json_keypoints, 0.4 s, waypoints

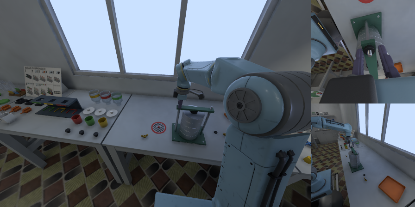R 496 119 244, -1 0 -100, 100 -2 -1, 30. Camera 26 195 601, 79 10 -60, 12 -99 0
{"arm": {"points": [496.6, 118.1, 364.0, 470.9, 119.1, 244.2, 520.8, 118.1, 243.9]}}

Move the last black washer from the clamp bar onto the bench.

{"arm": {"points": [498.3, 117.4, 361.0, 472.6, 119.1, 241.1, 522.5, 118.1, 240.8]}}
